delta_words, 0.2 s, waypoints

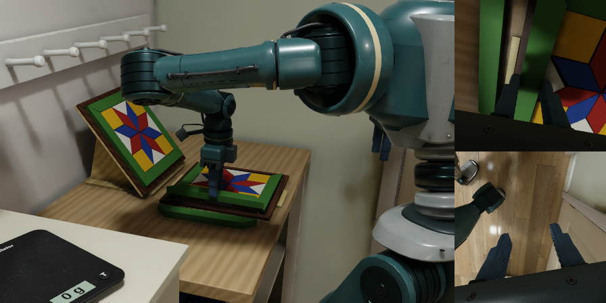R 427 458 1286, -1 100 0, -7 0 100, 52. L -7 511 1126, 0 100 0, 28 0 96, 28. Base. Camera 567, 1 35 94, 100 -4 0

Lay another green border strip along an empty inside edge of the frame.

R right 0 L down 1 tipaway 0 close 4 B500500500
